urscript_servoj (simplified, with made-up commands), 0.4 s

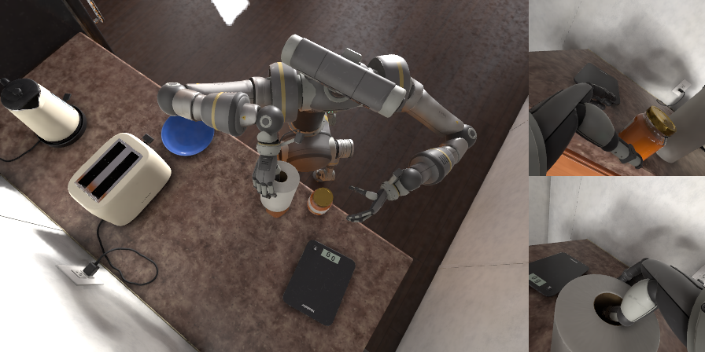R joints 7 106 66 142 79 -84 97, 557 -234 208, 33 21 -92, 87 -44 21, 24, tips 12 19 104, 17 55 105, 3 56 105, -11 52 102, -23 53 92. L joints 82 58 -54 130 -101 24 -103, 584 16 82, -23 -94 -23, -97 23 3, 81, tips 13 11 103, 18 -89 104, 3 -90 105, -11 -90 102, -23 -85 87. Torso joints 121. Camera 796 -287 1011, -33 3 -94, 8 100 0
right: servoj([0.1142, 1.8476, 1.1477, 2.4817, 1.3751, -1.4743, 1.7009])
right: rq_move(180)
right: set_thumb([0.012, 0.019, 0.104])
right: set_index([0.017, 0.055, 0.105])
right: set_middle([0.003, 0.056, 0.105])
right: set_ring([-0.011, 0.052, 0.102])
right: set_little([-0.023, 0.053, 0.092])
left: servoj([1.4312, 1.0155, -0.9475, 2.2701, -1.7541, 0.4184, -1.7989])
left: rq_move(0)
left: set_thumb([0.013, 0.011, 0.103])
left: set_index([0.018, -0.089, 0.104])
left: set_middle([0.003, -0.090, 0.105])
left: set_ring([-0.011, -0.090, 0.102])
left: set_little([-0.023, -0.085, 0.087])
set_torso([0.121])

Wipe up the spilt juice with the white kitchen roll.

right: servoj([0.0676, 1.8449, 1.0969, 2.3698, 1.3107, -1.3932, 1.6083])
right: rq_move(227)
right: set_thumb([0.014, 0.047, 0.094])
right: set_index([0.017, 0.040, 0.100])
right: set_middle([0.003, 0.048, 0.102])
right: set_ring([-0.011, 0.050, 0.101])
left: servoj([1.4312, 1.0145, -0.9475, 2.2702, -1.7559, 0.4190, -1.7974])
left: set_thumb([0.013, 0.012, 0.103])
left: set_index([0.018, -0.090, 0.104])
left: set_ring([-0.010, -0.090, 0.102])
left: set_little([-0.023, -0.088, 0.086])
